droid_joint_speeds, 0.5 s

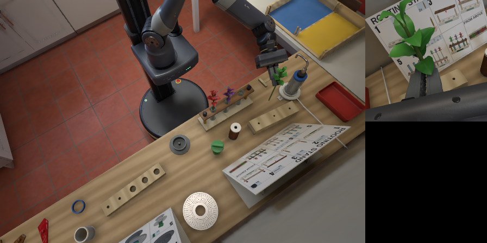R joints -46 40 86 -81 56 -61, 572 268 1059, 84 -30 -44, -34 -94 -1, 5. Torso joints 531. Base. Camera 820 -246 1815, -39 14 -91, 53 84 -10

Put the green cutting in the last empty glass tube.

[-0.23, -0.48, 0.59, 0.05, 0.06, 0.10, 0.94, 0.000, 0.000, 0.000, 0.000]
